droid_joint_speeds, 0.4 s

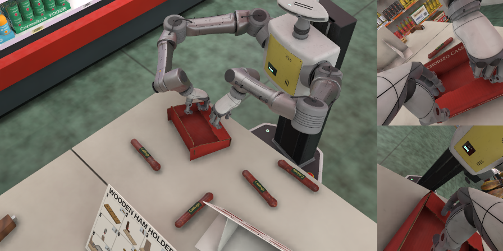R joints 83 43 -76 84 -56 92 60, 529 -54 63, 12 16 -98, -99 13 -10, 28, tips 15 20 122, 16 81 124, 7 47 80, -11 43 71. L joints 106 58 -86 123 -102 75 -88, 491 76 118, -9 -4 -99, -100 0 9, 36, tips 14 -25 134, 25 -76 136, 6 -76 135, -11 -77 132. Torso joints 604. Base. Camera 1235 1050 1512, -33 -55 -76, -86 51 0

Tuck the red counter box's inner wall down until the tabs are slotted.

[0.01, 0.01, 0.01, 0.01, 0.01, 0.01, 0.01, 0.72, 0.000, 0.000, 0.000, 0.000, 0.000, 0.000, 0.000, 0.000, 0.000, 0.000, 0.000, 0.000, -0.24, -0.07, -0.08, 0.08, -0.32, -0.16, -0.02, 0.69, 0.001, -0.002, 0.000, 0.000, -0.002, 0.000, 0.000, 0.003, 0.000, 0.000, 0.000, 0.000, 0.001, 0.000, 0.000, 0.000]
